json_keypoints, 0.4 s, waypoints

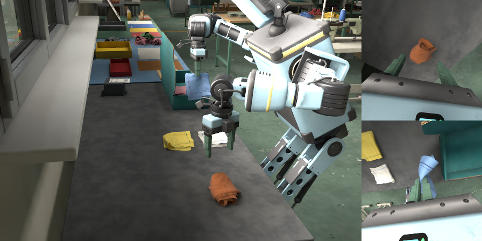R 407 -201 218, 1 10 -100, 0 -100 -10, 7. L 483 463 161, 0 1 -100, -92 -40 0, 80. Base. Camera 801 1470 710, -17 -90 -40, -98 18 2
{"right": {"points": [405.7, -212.9, 337.6, 406.5, -188.0, 219.4, 406.5, -214.5, 216.8]}, "left": {"points": [482.9, 461.7, 281.1, 436.9, 442.8, 161.0, 528.4, 482.7, 161.1]}, "base": [0.0, 0.0, 0.000]}

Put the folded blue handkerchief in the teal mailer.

{"right": {"points": [411.7, -398.2, 315.1, 412.5, -342.3, 208.2, 412.3, -365.3, 199.1]}, "left": {"points": [483.0, 462.5, 280.7, 437.0, 443.5, 160.6, 528.4, 483.4, 160.7]}, "base": [0.0, 0.2, 0.000]}
